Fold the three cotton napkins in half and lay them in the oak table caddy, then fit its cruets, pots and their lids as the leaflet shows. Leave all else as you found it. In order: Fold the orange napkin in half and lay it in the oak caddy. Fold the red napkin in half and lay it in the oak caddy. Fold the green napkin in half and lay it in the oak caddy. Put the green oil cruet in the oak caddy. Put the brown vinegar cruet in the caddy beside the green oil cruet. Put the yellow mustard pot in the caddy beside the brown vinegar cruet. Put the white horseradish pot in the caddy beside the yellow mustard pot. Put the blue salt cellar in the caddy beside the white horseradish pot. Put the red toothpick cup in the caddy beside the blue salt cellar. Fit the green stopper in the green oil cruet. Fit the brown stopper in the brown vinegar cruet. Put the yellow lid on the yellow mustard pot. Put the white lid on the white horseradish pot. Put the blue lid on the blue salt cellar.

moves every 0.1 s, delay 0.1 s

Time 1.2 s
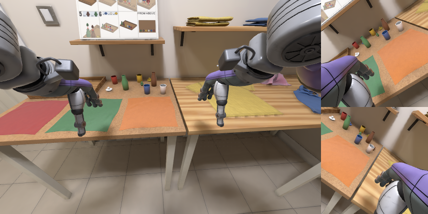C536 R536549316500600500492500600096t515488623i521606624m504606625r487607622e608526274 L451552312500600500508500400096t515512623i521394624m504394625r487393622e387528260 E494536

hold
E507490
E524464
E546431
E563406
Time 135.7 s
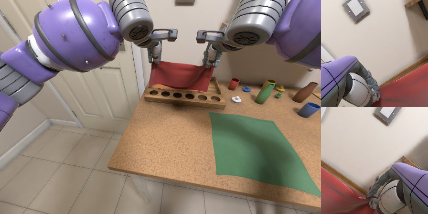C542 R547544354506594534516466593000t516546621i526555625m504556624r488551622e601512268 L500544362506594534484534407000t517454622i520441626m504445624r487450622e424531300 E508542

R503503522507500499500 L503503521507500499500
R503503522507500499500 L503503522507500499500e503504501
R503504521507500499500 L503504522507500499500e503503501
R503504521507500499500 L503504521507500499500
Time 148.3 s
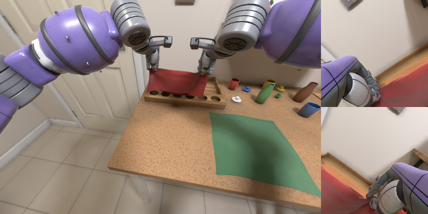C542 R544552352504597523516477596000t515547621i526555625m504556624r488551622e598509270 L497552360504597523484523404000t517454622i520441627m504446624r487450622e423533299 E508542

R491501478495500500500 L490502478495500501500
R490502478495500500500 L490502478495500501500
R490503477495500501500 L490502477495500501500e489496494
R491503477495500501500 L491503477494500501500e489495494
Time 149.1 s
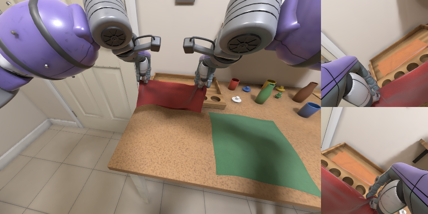C543 R537554332501600509517491598000t515547621i526555625m504556624r488551622e599506268 L489554340502600509484509402000t517453622i520441627m504446624r487450622e414532294 E508542

R496507474495500500500e505507499 L496507474495500501500
R497510473495500501500 L497509473495500501500
R497511475496500501500 L497511475496500501500
R497512480497500500500 L497512480497500501500
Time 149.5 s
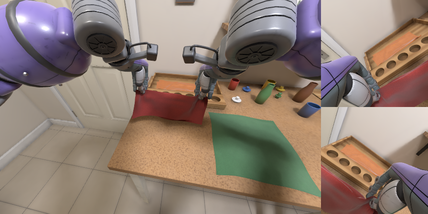C543 R535558321500600503517497599000t515547621i526555625m504556624r488551622e601508267 L488558329501600503484503401000t517453622i520441627m504445624r487450622e412532293 E508542

R498515488497500500500 L498515488
R500518498 L500517498498501500500
R501519508 L502518508
R502518515 L502518515
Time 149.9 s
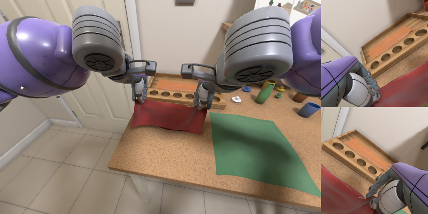C542 R535564317500600500517500599000t515547621i526555625m504556624r488551622e602511267 L487564325500600500483500401000t517453622i520441627m504445624r487450622e410535292 E508542

R503515520 L503515520e503504502
R503512523 L503512523
R503511523 L503511523
R503513522e495504506 L503514521
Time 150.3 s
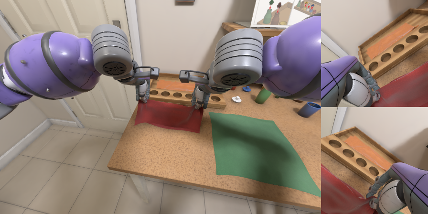C542 R535570325500600499517501599000t515547621i526555625m504556624r488551622e601515270 L488570334500600500483500401000t517453622i520441627m504445624r487450622e411537292 E508542

R503515519e495506506 L502515519
R502516517 L502516518
R502519516 L502519516
R502519514 L502519514
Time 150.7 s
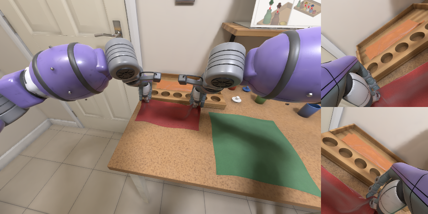C542 R537577334500600499516501599000t515547621i526555625m504556624r488551622e599518272 L489577342500600499483499401000t517453622i520441627m504445624r487450622e414541294 E508542

R502518511 L502518511
R501514508 L501514508
R501510505 L501510505
R500506503 L500506503
